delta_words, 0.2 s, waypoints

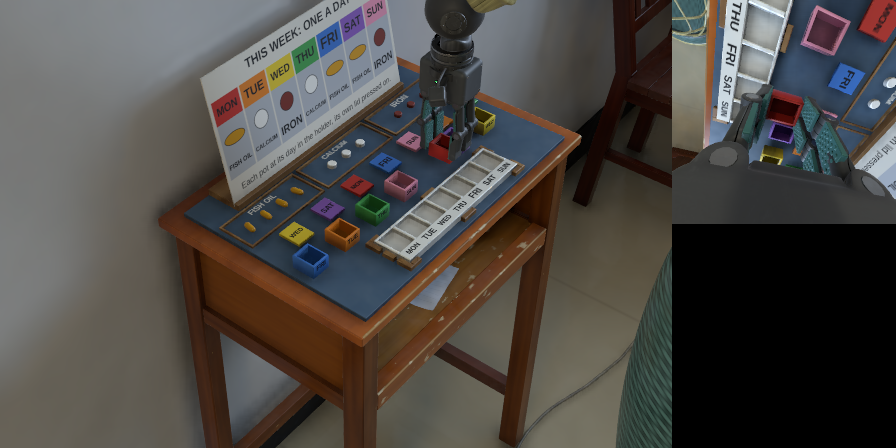R 160 1063 1400, 0 100 0, -80 0 60, 39. Camera 1929, -1 66 75, 100 1 0

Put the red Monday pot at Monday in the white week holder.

R left 14 up 12 near 29 tipaway 0 close 8
